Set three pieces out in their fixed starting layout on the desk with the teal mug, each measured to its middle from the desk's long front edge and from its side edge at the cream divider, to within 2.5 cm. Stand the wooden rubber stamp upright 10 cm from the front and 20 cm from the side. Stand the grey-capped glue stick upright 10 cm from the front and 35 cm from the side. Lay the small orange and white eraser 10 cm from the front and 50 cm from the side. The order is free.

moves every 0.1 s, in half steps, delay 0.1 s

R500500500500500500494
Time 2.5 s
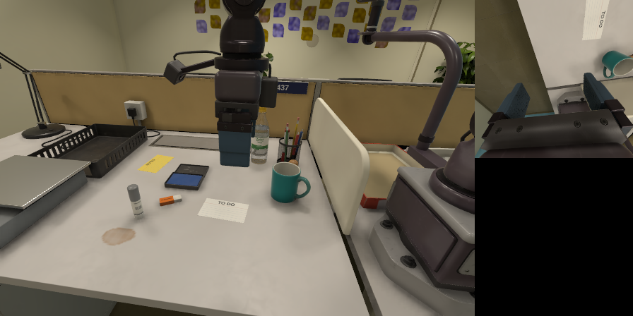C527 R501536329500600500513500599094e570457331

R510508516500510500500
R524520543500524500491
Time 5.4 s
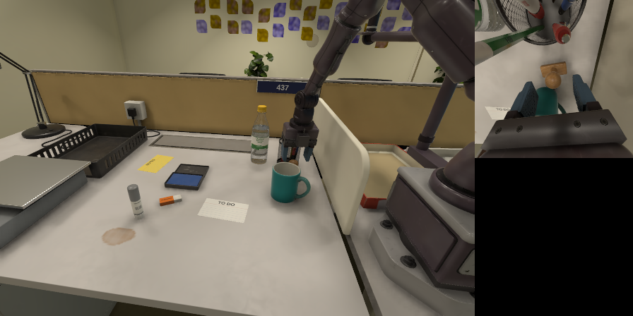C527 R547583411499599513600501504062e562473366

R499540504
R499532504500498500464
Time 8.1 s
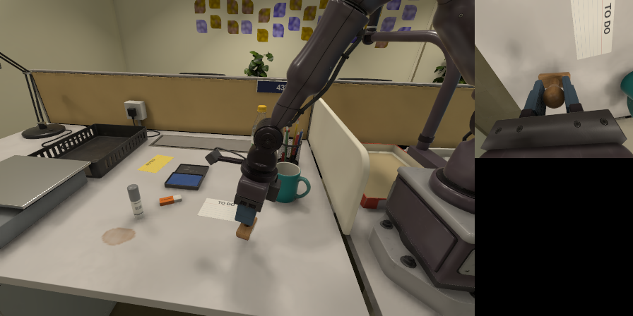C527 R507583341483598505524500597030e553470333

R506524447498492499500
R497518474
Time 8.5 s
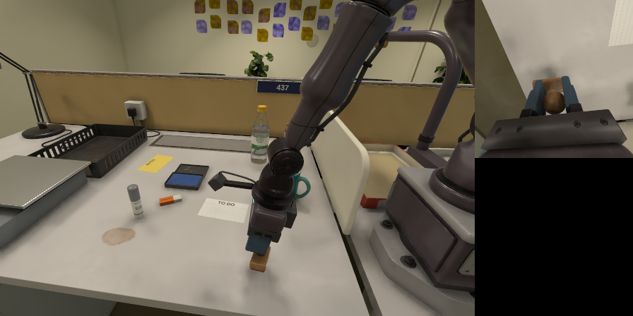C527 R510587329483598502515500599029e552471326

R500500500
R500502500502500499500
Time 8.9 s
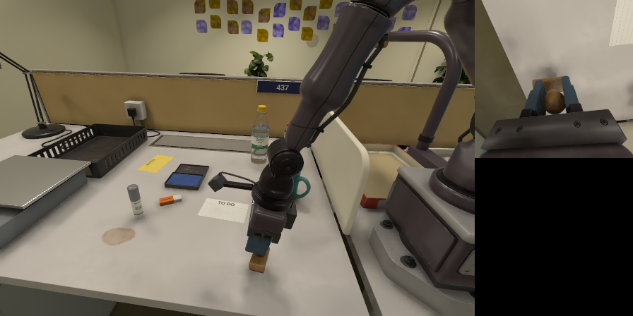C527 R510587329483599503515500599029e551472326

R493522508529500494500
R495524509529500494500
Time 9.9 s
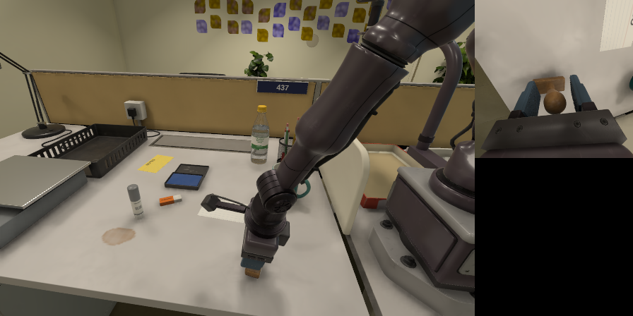C527 R509594331488596526514476596053e549482306

hold
R501476498
R501452496
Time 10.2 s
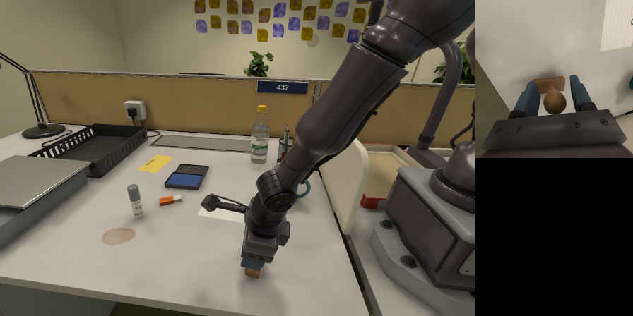C527 R509594331488596526514476596053e549482306

R499436498498498501500
R488436507497494503500
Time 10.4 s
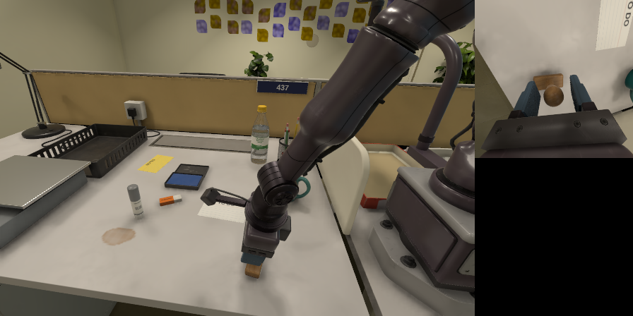C527 R509589330488596526514476596053e551478306

R460458534493486508500
R436488560489480515500
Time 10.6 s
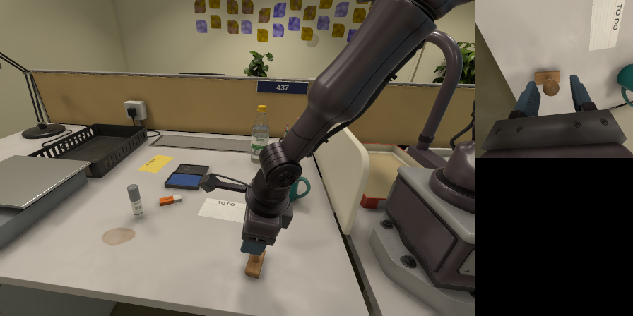C527 R508582331486596524513477597053e555473309

R418506575487476521500
R412514582487472521500
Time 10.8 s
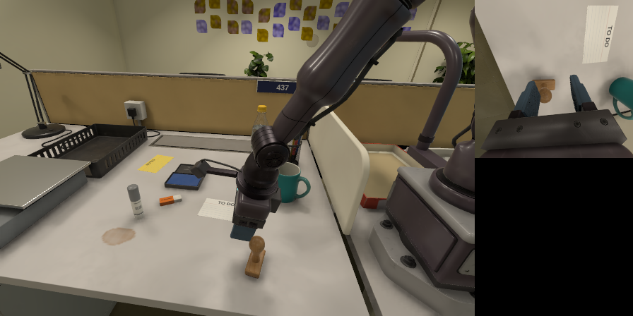C527 R501580337479596519507482598053e553472317

R409516585485472523500
R409516585485472523500
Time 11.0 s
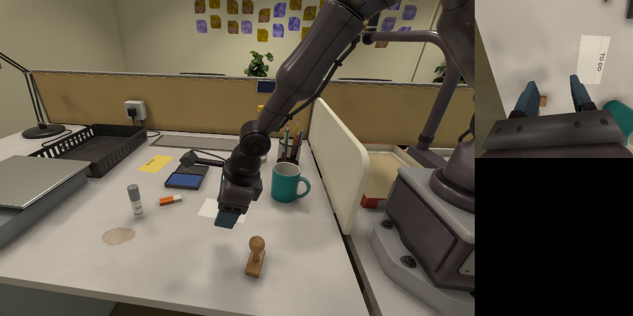C527 R492582346470595512498487599053e549474331

R409516585485472523500
R410516583485472523500
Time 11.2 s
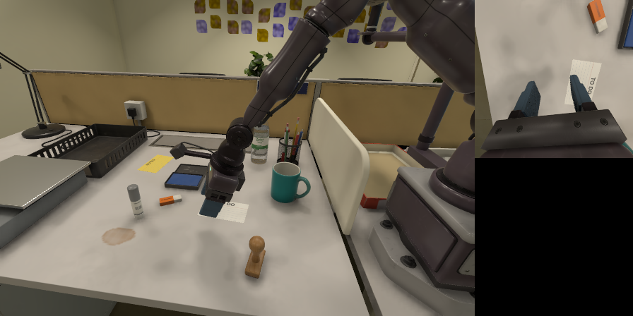C527 R482583355462592503488492599053e547480348

R410514583484472524500
R410512581486472525500
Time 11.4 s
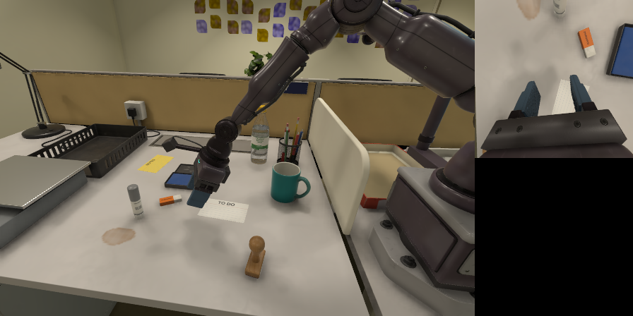C527 R472585364455589494478496598053e547489364

R426512571487476521500
R443512556489482515500
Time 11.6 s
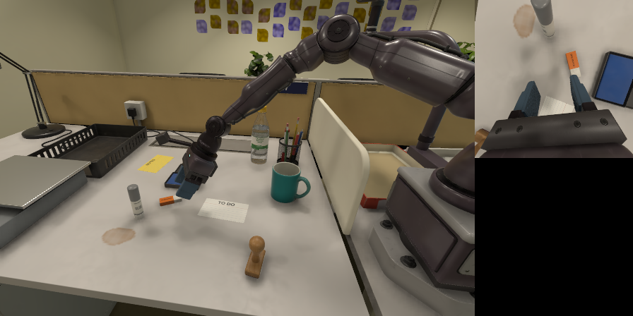C527 R462586373448584484468498595053e549502376

R470508530495490509500
hold
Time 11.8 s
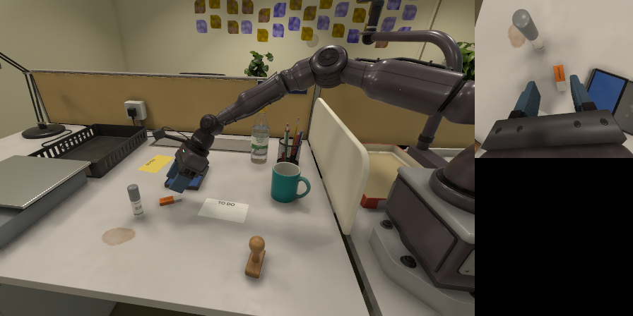C527 R456587380444580477462500592053e549514380

R499502498
hold
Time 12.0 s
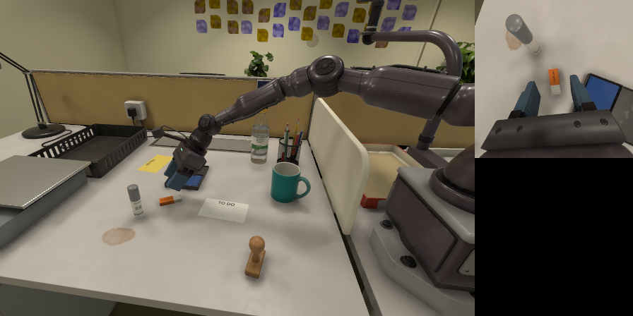C527 R455587381444579476460500592053e549516381

R497504497
R486518490
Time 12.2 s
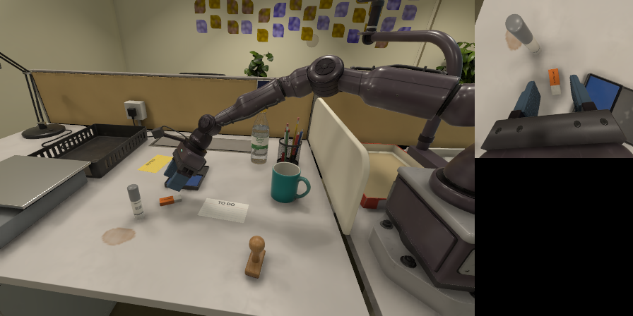C527 R455587381443579476461500592053e549516381

R477532485498502499500
R473542485
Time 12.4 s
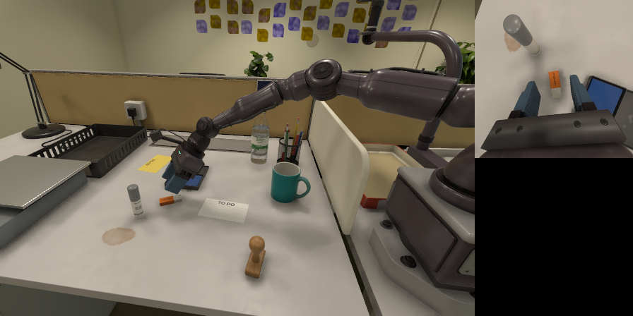C527 R453590380444579476461500592053e547518380

R476544489500502500500
R488540492
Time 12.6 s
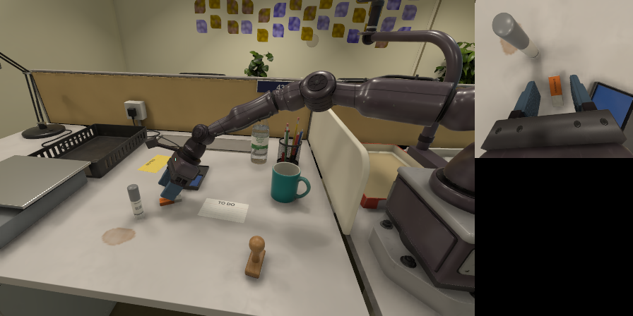C527 R450595379444579476461501592053e545523377

R497532497
R500518500
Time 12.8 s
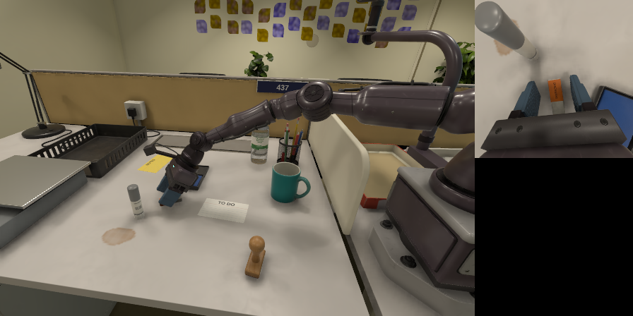C527 R449599378443579476462500592053e543528374

hold
hold
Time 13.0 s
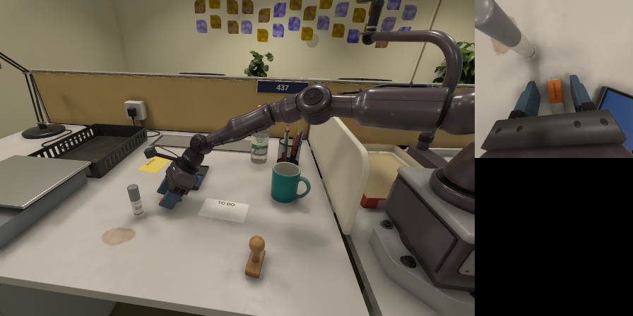C527 R449600378443579476462500592053e543530374

R500502500500500500463
hold
R500502500
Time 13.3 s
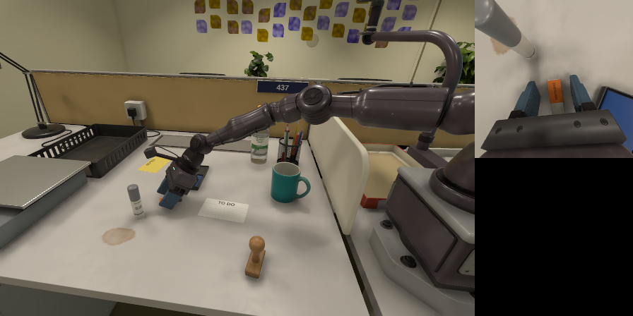C527 R449600378443579477462500592046e543530374

hold
hold
